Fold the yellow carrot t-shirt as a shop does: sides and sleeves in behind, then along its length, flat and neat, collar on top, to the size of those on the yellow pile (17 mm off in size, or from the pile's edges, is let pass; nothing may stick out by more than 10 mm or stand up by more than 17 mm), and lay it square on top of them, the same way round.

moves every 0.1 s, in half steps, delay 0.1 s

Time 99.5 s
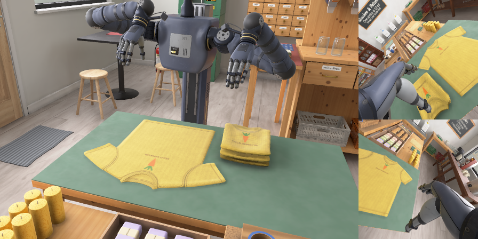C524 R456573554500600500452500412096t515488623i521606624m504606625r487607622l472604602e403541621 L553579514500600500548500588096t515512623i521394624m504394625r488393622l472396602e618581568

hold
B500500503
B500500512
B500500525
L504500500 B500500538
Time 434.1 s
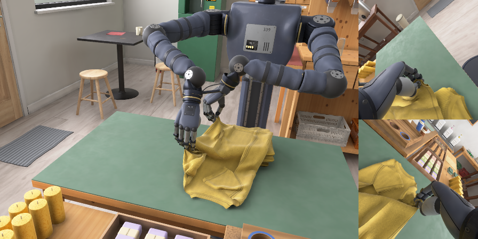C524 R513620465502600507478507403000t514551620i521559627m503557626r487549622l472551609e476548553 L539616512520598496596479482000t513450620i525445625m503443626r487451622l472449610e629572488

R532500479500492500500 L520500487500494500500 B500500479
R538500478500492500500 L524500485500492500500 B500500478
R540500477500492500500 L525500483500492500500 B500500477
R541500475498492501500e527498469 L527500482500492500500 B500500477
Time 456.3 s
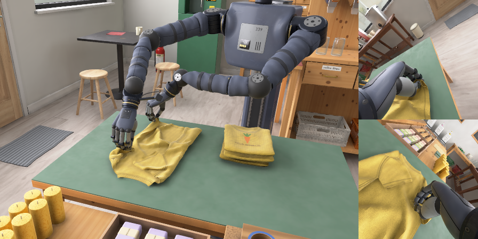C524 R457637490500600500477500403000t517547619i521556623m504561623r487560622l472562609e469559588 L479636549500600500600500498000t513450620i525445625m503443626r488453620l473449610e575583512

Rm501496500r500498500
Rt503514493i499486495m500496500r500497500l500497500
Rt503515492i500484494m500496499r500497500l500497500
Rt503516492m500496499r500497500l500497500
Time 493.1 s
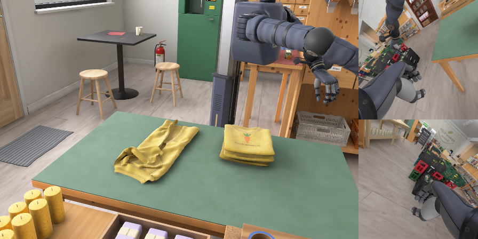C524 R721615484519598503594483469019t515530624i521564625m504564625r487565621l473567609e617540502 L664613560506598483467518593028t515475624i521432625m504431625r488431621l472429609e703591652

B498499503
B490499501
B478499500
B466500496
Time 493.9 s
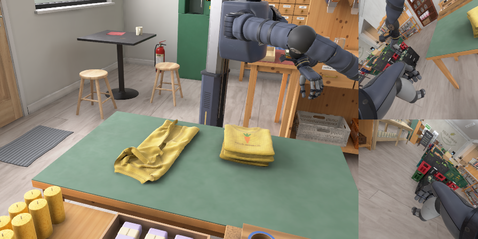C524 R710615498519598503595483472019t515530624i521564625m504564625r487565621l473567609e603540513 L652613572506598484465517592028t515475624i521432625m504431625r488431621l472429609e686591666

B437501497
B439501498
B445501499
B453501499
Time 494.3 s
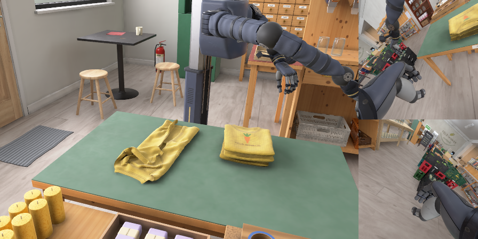C524 R684615514519598503594483472019t515530624i521564625m504564625r487565621l473567609e580540529 L626612589506598484465518592028t515475624i521432625m504431625r488431621l472429609e663591681

B464501500
B476501500
B489501501
B497501499
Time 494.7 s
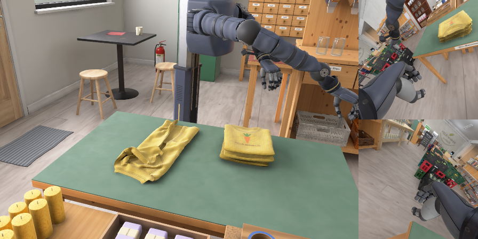C524 R670614523519598503594482472019t515530624i521564625m504564625r487565621l473567609e566540538 L612612598507598483466518592028t515475624i521432625m504431625r488431621l472429609e650591690

B501501492
B501501481
B500501471
R494498499 B500501463
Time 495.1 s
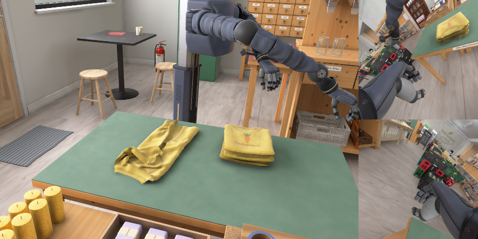C524 R666615520519598503594483469019t515530624i521564625m504564625r487565621l473567609e562540537 L611613596506598483468518593028t515475624i521432625m504431625r488431621l472429609e650591687

L496500498 B500501455
R499500498 B500501447
R499500498 B500501440
B500501434
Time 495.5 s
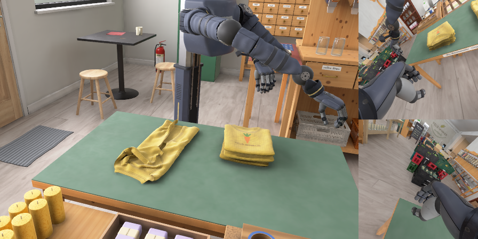C524 R645615504519598500589483457019t515530624i521564625m504564625r487565621l473567609e545539535 L600613587503598483481518597028t515475624i521432625m504431625r488431621l472429609e652591672

B500501429
R497500500 B500501425
R498500499 B500501422
B500501420
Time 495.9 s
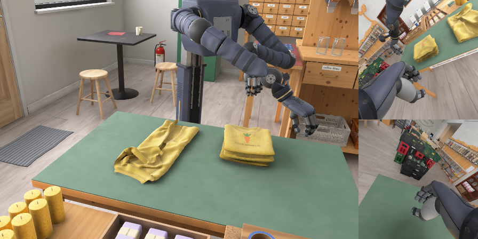C524 R609615486519598496577483439019t515530624i521564625m504564625r487565621l473567609e517539537 L582613576500598483502517598028t515475624i521432625m504431625r488431621l472429609e651591648

B500501418
B501501418
B501501420
B500501422
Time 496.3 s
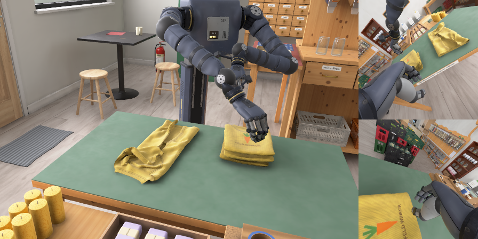C524 R562615474517598492560483422019t515530624i521564625m504564625r487565621l473567609e486540547 L559613569496598483526517595028t515475624i521432625m504431625r488431621l472429609e643591622

B500501424
L500498502 B501501428
B501501434
B501501440
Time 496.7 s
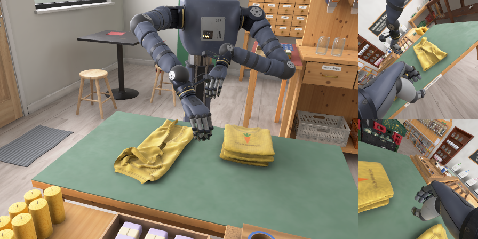C524 R518615474515598488541483410019t515530624i521564625m504564625r487565621l473567609e461540562 L536613567492598485547517587028t515475624i521432625m504431625r488431621l472429609e630591599

R502500500 B500501446
B500501453
R502498502 B501501462
B501501471
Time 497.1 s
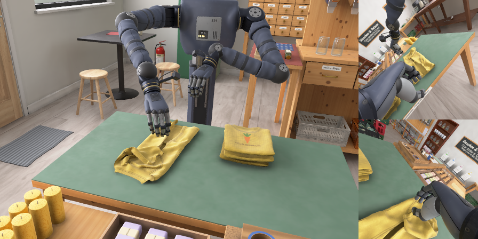C524 R487615481513598486525483405019t515530624i521564625m504564625r487565621l473567609e445540577 L520613569489598486561517578028t515475624i521432625m504431625r488431621l472429609e618591585

R504500498 B501501478
L504500500 B500501487
R504500500 B503501496
B512501501
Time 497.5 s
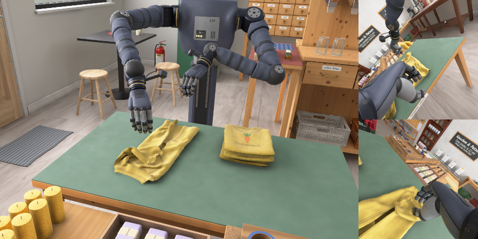C524 R475615484512598485519483403019t515530624i521564625m504564625r487565621l473567609e439540584 L514613570489598487566517573028t515475624i521432625m504431625r488431621l472429609e612591580

B525501499
B539501492
B550500489
B556499488
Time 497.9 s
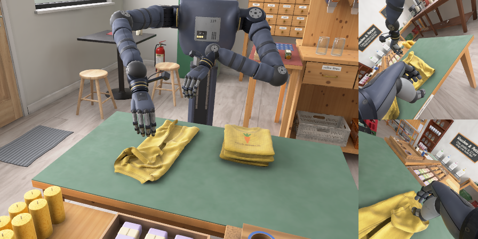C524 R478614477512598484521482404019t515530624i521564625m504564625r487565621l473567609e440540572 L515612563488598486564518574028t515475624i521432625m504431625r488431621l472429609e613591572

B558499489
B556499491
B550499493
B540499493
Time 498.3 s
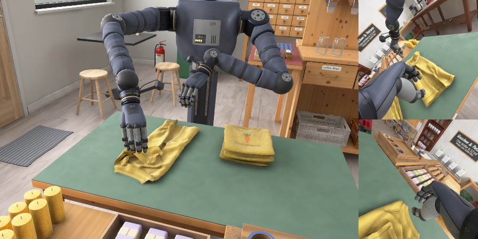C524 R473615452512598485520483403019t515530624i521564625m504564625r487565621l473567609e437540548 L512613538489598487565517574028t515475624i521432625m504431625r488431621l472429609e610591547

B527499494
B512499495
hold
hold
